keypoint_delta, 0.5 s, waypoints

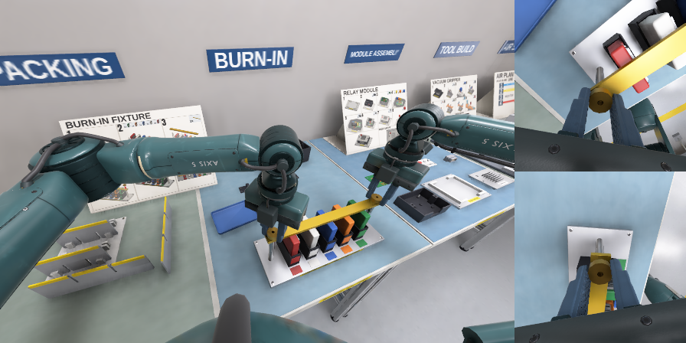R 320 352 340, 0 100 -1, 61 -1 -79, 25. L 35 353 234, 0 100 -1, 87 -1 -49, 25. Base. Camera 485, 0 62 79, 100 0 0

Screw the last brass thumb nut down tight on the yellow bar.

R500500500509500488491500512 L500500500484500505516500499 B500500500
